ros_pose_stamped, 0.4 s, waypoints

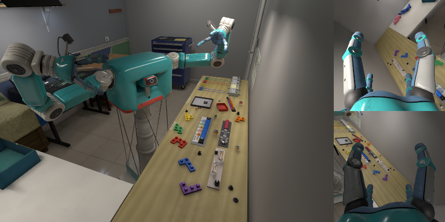R 426 -420 550, 43 85 -32, 75 -53 -39, 126, tips 0 -73 123, 72 0 123, 0 72 123, -72 0 123. L 426 178 546, 19 -89 -42, -97 -24 5, 126, tips 0 73 123, 73 0 123, 0 -73 123, -73 0 123. Base. Camera 971 -639 745, -63 58 -52, 68 73 -2
right_pose: {position: {x: 0.4257, y: -0.4203, z: 0.5500}, orientation: {x: -0.765, y: -0.270, z: -0.423, w: 0.403}}
right_gripper: {position: 0.1261}
right_thumb: {thumb_x: 0.0000, thumb_y: -0.0726, thumb_z: 0.1232}
right_index: {index_x: 0.0724, index_y: 0.0000, index_z: 0.1233}
right_middle: {middle_x: 0.0000, middle_y: 0.0724, middle_z: 0.1233}
right_ring: {ring_x: -0.0724, ring_y: 0.0000, ring_z: 0.1233}
left_pose: {position: {x: 0.4260, y: 0.1776, z: 0.5464}, orientation: {x: 0.671, y: -0.509, z: 0.410, w: 0.350}}
left_gripper: {position: 0.1261}
left_thumb: {thumb_x: 0.0000, thumb_y: 0.0727, thumb_z: 0.1231}
left_index: {index_x: 0.0728, index_y: 0.0000, index_z: 0.1231}
left_middle: {middle_x: 0.0000, middle_y: -0.0728, middle_z: 0.1231}
left_ring: {ring_x: -0.0728, ring_y: 0.0000, ring_z: 0.1231}
base: {forward: 0.0000, left: 0.0000, turn_left: 0.000}

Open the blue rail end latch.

right_pose: {position: {x: 0.4260, y: -0.4193, z: 0.5497}, orientation: {x: -0.765, y: -0.269, z: -0.423, w: 0.403}}
right_ring: {ring_x: -0.0723, ring_y: 0.0000, ring_z: 0.1233}
left_pose: {position: {x: 0.4267, y: 0.1777, z: 0.5462}, orientation: {x: 0.671, y: -0.509, z: 0.410, w: 0.350}}
base: {forward: 0.0107, left: -0.0088, turn_left: 0.255}
